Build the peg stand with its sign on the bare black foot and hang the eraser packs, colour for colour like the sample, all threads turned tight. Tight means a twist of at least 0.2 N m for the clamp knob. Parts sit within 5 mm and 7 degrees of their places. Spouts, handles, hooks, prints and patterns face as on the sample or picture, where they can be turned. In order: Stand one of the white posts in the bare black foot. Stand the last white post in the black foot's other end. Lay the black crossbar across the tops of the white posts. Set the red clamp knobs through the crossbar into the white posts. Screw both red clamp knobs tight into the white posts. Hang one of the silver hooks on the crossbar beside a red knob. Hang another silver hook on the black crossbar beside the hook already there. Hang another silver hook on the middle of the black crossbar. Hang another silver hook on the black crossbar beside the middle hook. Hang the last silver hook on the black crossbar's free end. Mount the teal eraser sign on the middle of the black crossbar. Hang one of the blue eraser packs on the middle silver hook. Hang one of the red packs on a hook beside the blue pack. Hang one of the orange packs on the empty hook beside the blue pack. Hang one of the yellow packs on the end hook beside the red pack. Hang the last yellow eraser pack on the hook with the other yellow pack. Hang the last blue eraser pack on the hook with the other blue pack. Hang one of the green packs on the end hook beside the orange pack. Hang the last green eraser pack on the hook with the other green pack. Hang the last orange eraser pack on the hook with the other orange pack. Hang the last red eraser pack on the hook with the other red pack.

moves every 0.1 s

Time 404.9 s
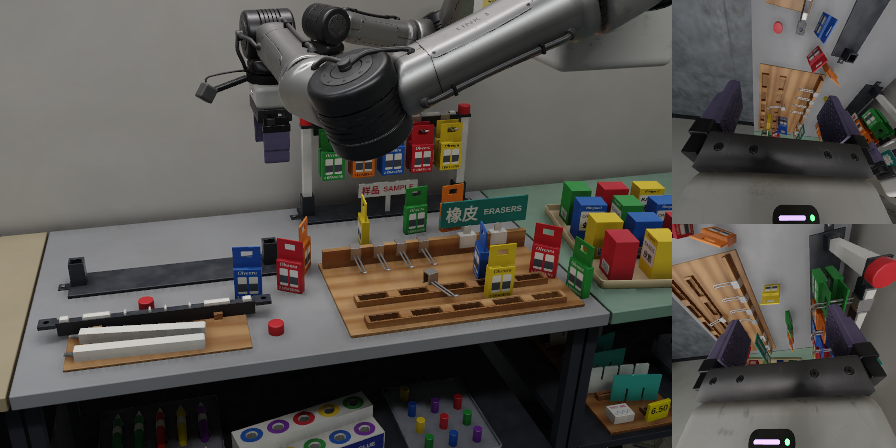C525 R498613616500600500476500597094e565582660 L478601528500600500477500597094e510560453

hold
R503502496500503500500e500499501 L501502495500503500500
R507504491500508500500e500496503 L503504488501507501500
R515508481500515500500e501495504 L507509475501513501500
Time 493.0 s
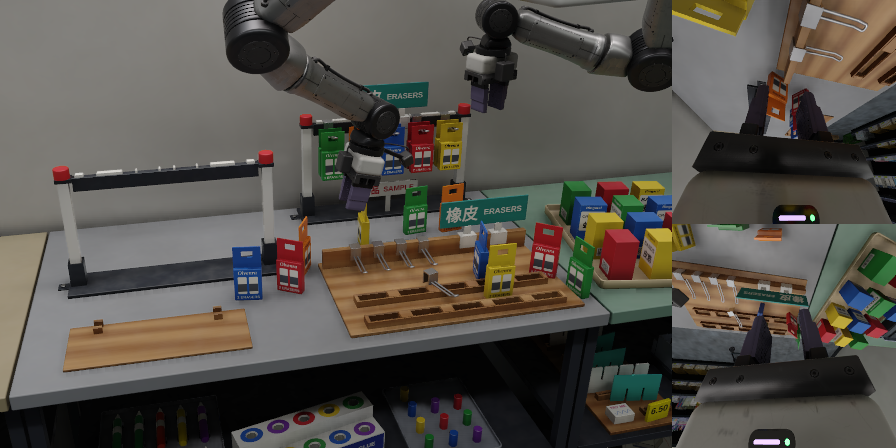C525 R581610617500600500585500553036e661584615 L512653584476597494527500404036e471558544

L507545489499504502500
L504535494500502501500
L502523498
L500511500e505504504
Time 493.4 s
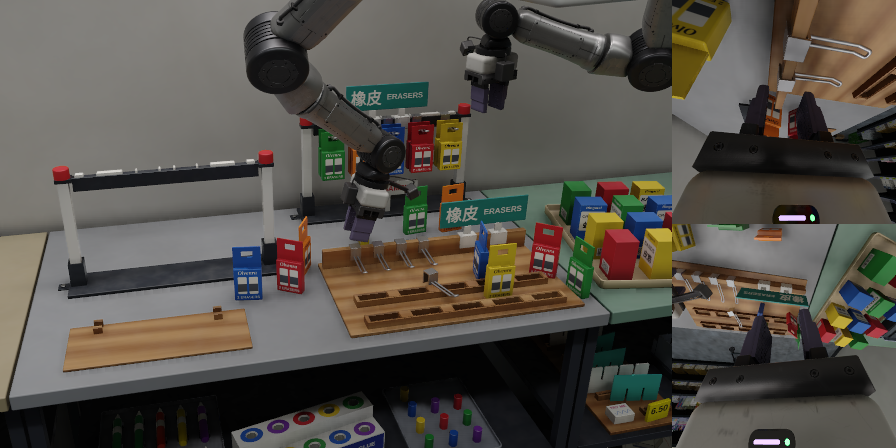C525 R581610617500600500585500553036e661584615 L513666581475597494524500403036e479566545

hold
hold
hold
L500505499
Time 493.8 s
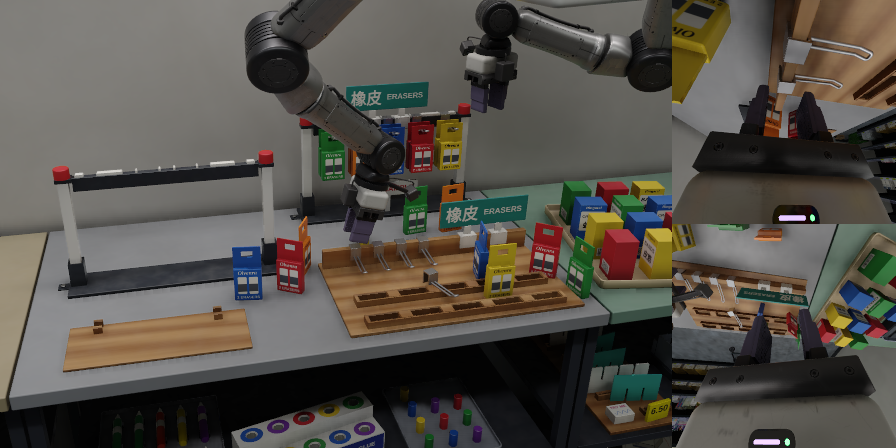C525 R581610617500600500585500553036e661584615 L513666581475597494524500403036e479566545

L500510499
L501515499
L501516500
L500515500
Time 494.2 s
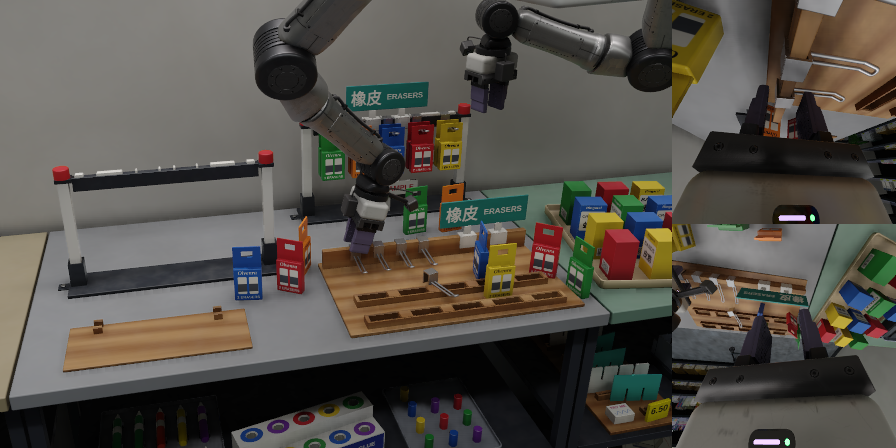C525 R581610617500600500585500553036e661584615 L513673581475597494524500403036e482569546

L499511500
L500506500
hold
hold
L500500500500500500478
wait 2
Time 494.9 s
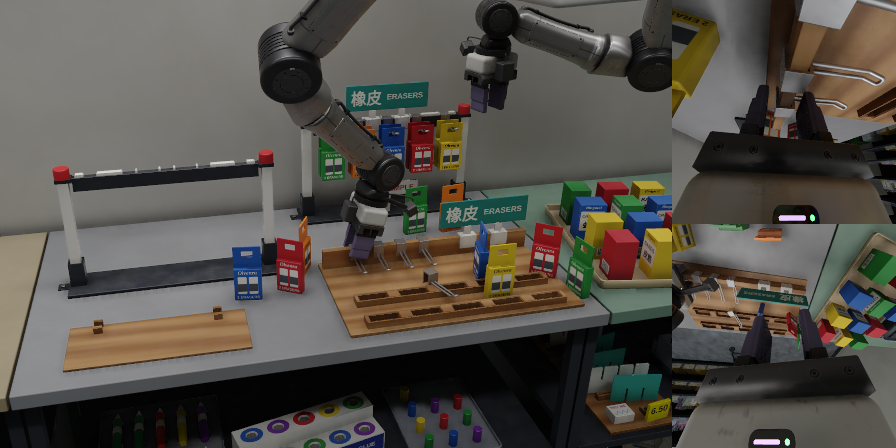C525 R581610617500600500585500553036e661584615 L513675581475597494524500403036e484570546

hold
hold
hold
hold
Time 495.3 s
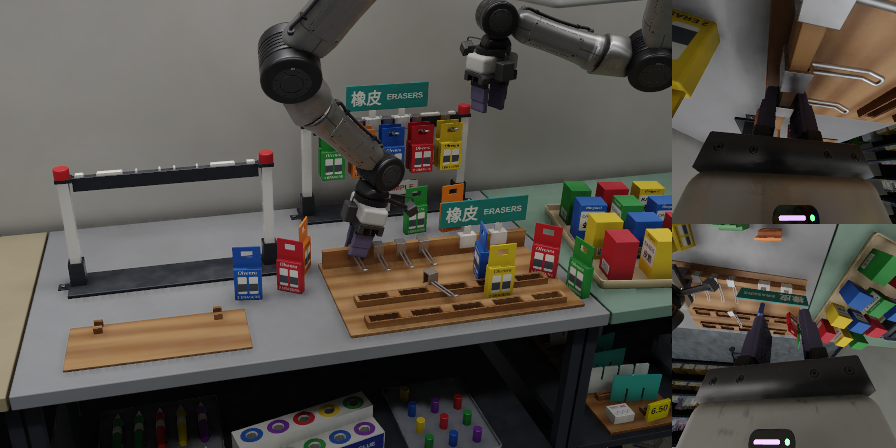C525 R581610617500600500585500553036e661584615 L513675581475597494524500403020e484570546

hold
L499498500500500500491
L499492500
L500484500
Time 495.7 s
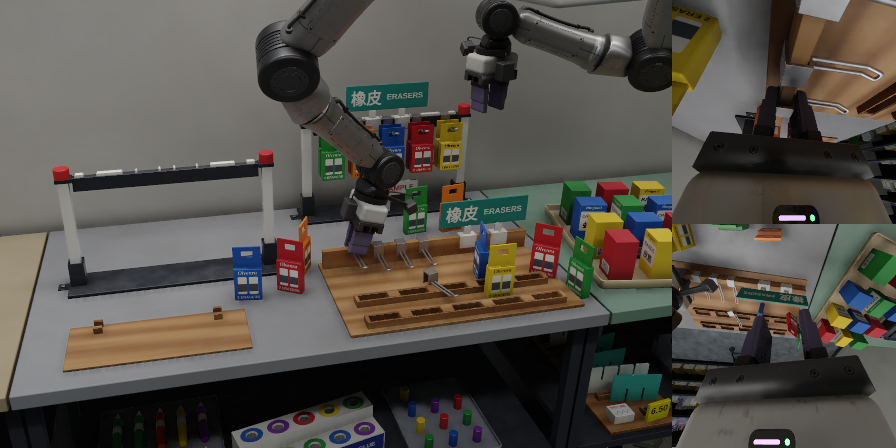C525 R581610617500600500585500553036e661584615 L513673581475597494524500403019e483570546

L500477500
L499471500
L495463499
L491455497e474474495
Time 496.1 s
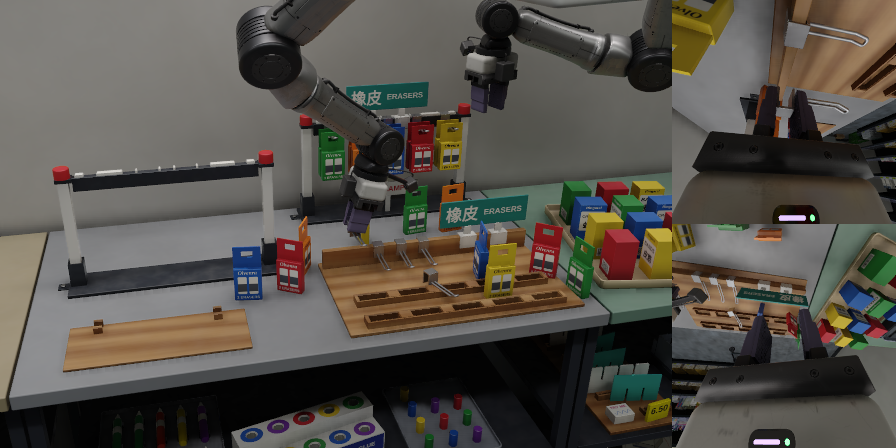C525 R581610617500600500585500553036e661584615 L513661581475597494524500403019e476564544

L482453495
L472455492
L461463488
L454471486
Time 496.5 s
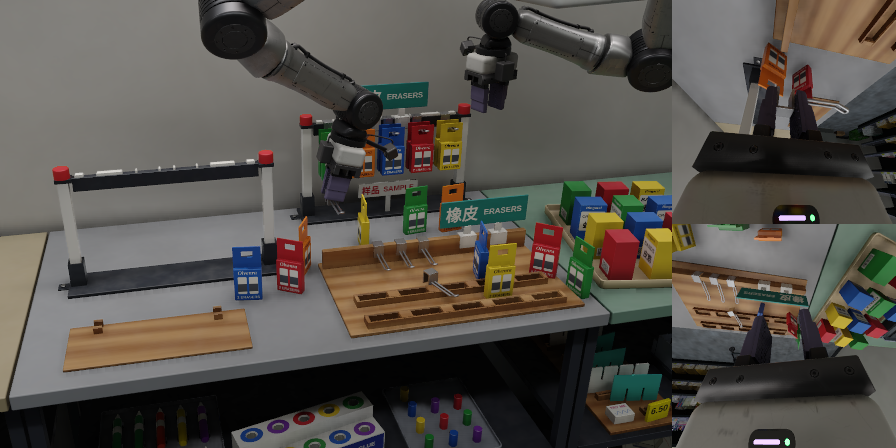C525 R581610617500600500585500553036e661584615 L499641577475597494524500403019e464550536

L450479485
L447484485
L446487486
L445487488e488474476
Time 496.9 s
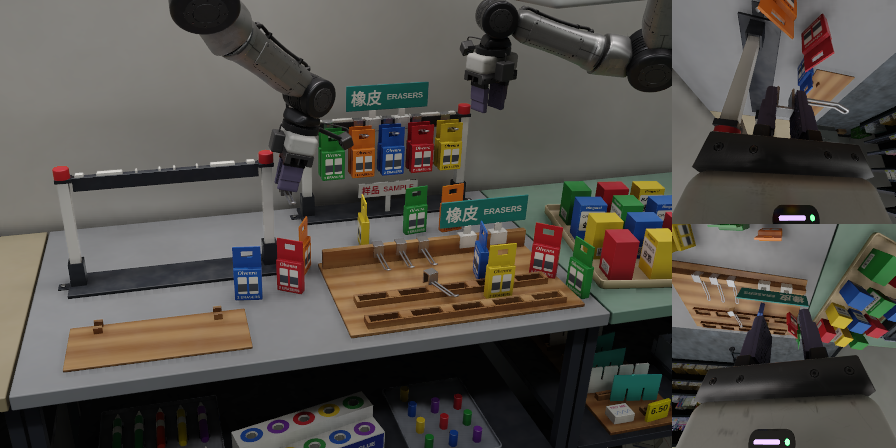C525 R581610617500600500585500553036e661584615 L480635571475597494524500403019e455538523

L446487490e490474478
L445486491
L446486492
L445487492
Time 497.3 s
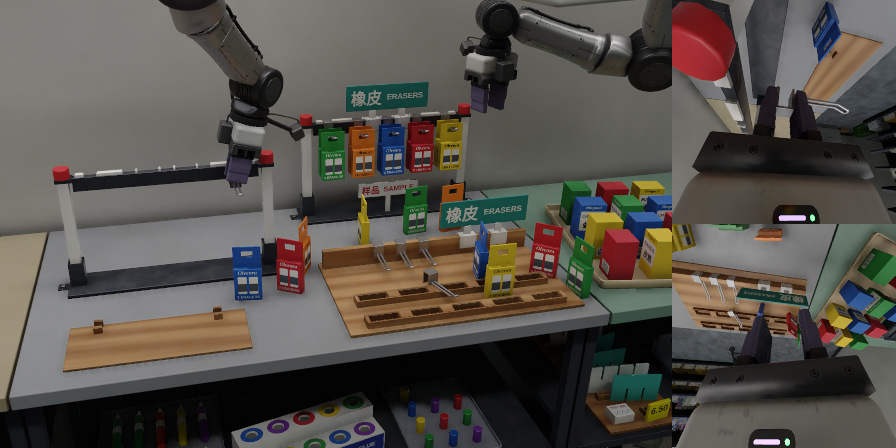C525 R581610617500600500585500553036e661584615 L454629567475597494524500403019e452528514

L445487494
L445486495
L445486497
L445487497
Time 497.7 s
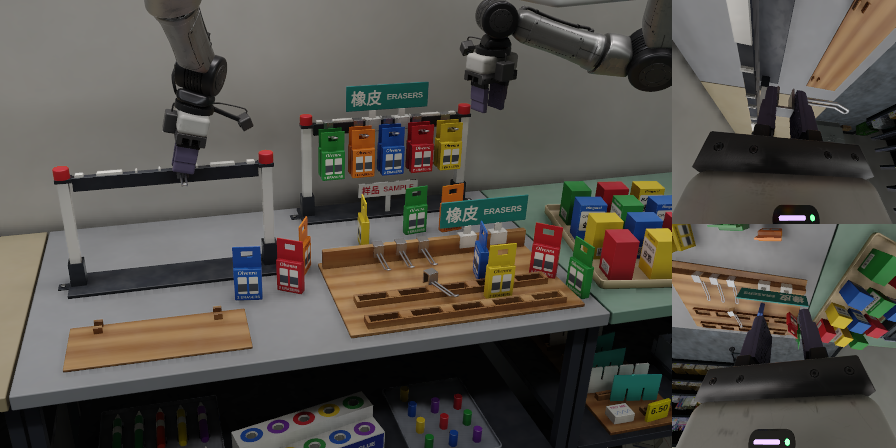C525 R581610617500600500585500553036e661584615 L430623565475597494524500403019e451523509

L446487498
L445486499e498495508
L445487500
L445487502
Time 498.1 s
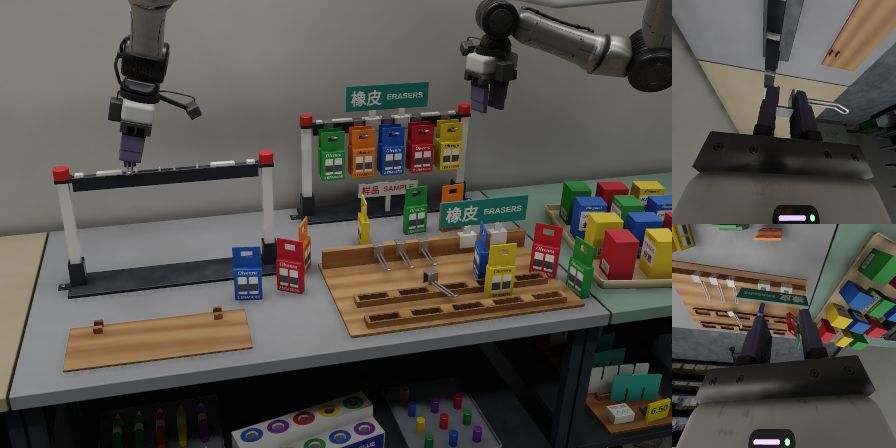C525 R581610617500600500585500553036e661584615 L409618565475597494524500403019e450521512

L448493501
L454500501
L471509501
L488515500
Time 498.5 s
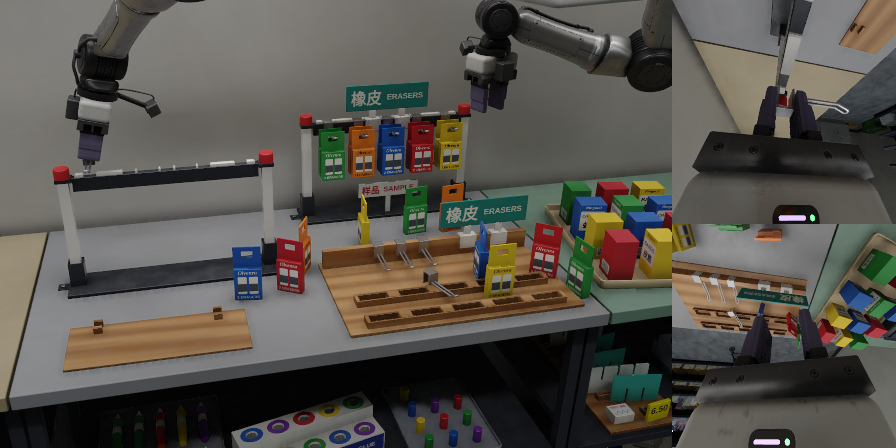C525 R581610617500600500585500553036e661584615 L390619565475597494524500403019e452527522

L497512500
hold
hold
hold
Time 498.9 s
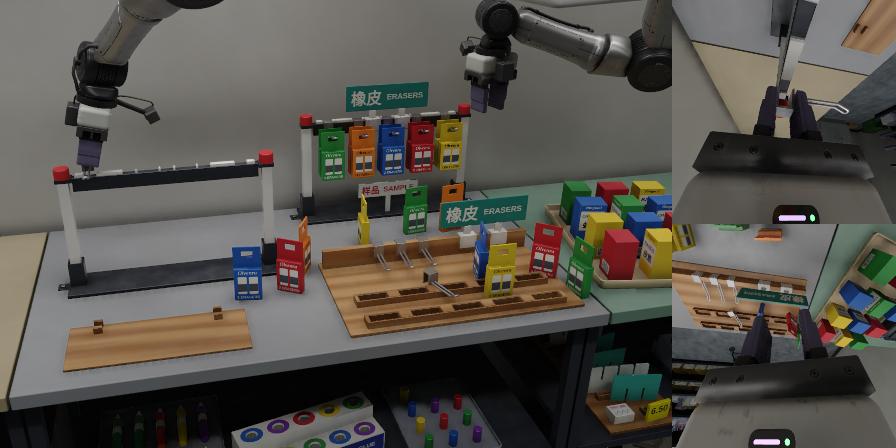C525 R581610617500600500585500553036e661584615 L390621565475597494524500403019e452530524

L501504500
L501508501
L501510501
L501511501
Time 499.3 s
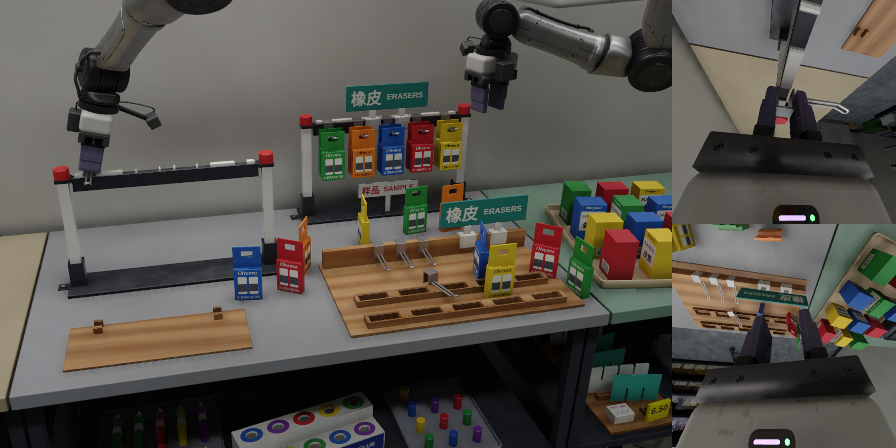C525 R581610617500600500585500553036e661584615 L390624565475597494524500403019e453532525

L500513500
L500515500
L500513500
L500509500
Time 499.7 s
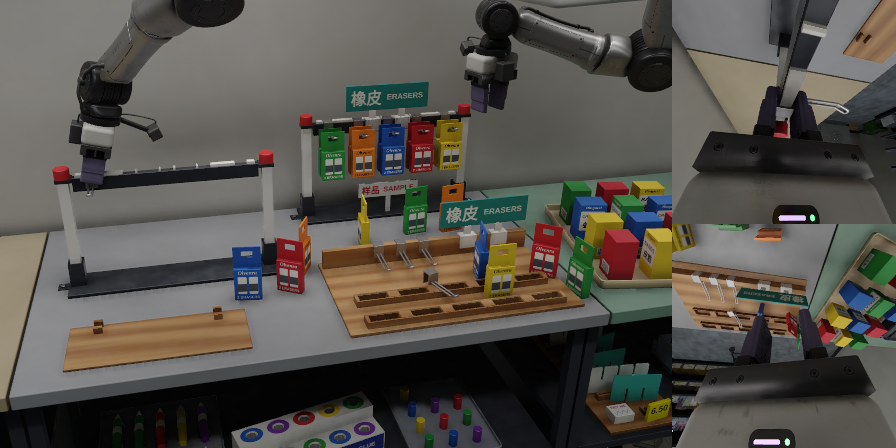C525 R581610617500600500585500553036e661584615 L390630565475597494524500403019e456537529

L500504500
hold
hold
L500501500500500500512
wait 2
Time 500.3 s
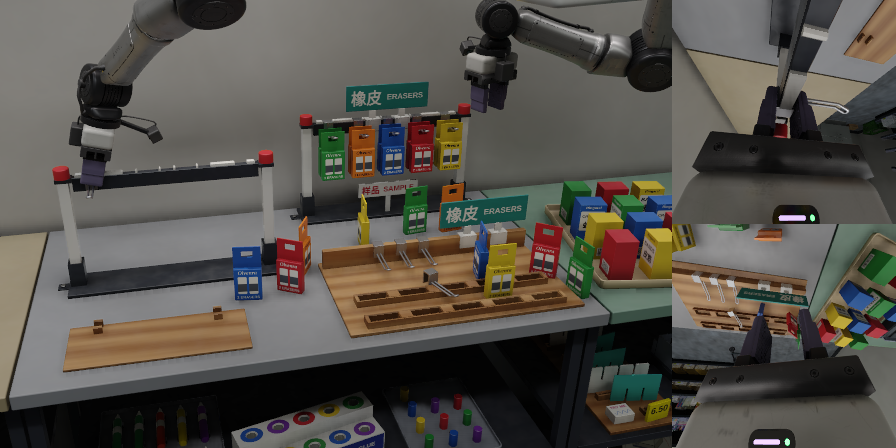C525 R581610617500600500585500553036e661584615 L390630565475597494524500403019e456538530

hold
hold
hold
L500495500
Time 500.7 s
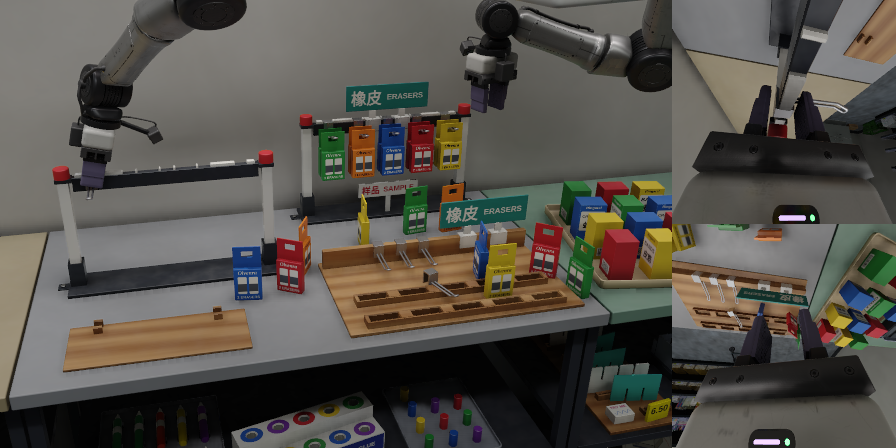C525 R581610617500600500585500553036e661584615 L390630565475597494524500403031e456538530

L500488500
L502479500
L507473500e488471480
L522476499500500499504
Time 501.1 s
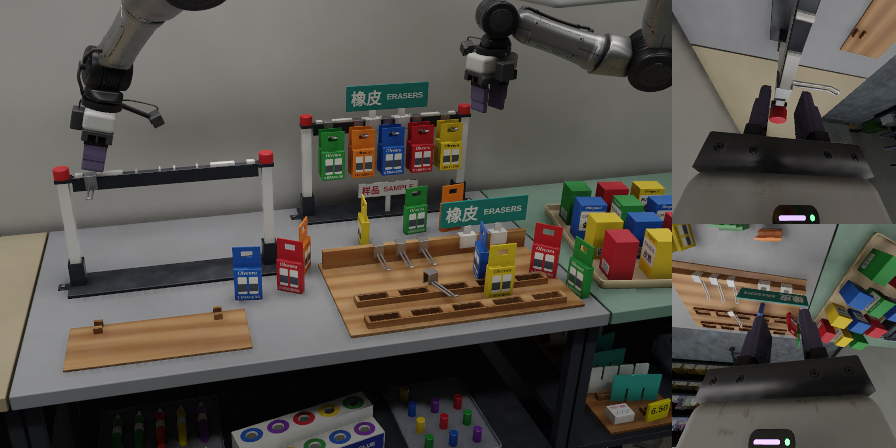C525 R581610617500600500585500553036e661584615 L392621565475597494524500403031e453530524

L542486498501500497500
L558496497501501496500
L566502498501500496500
L568505500501500496500
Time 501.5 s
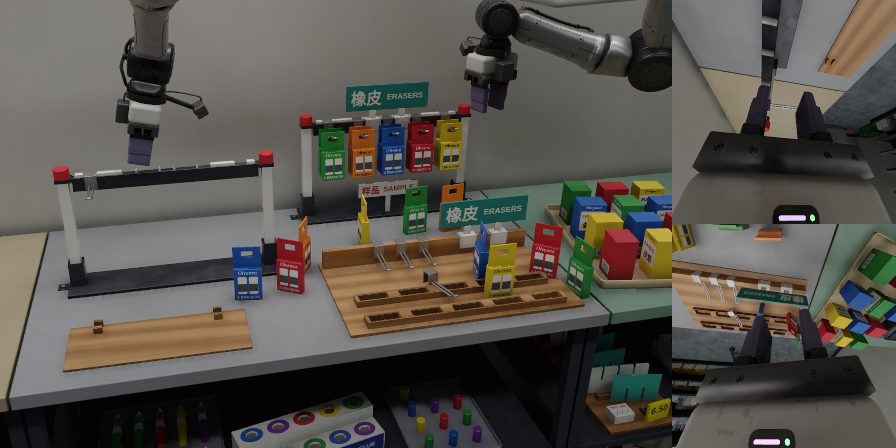C525 R581610617500600500585500553036e661584615 L417619565479598496524501403035e450521510

L568506501500500496500
L567508502500500496500e500499496
L567509503501500496500
L567510505501500495500
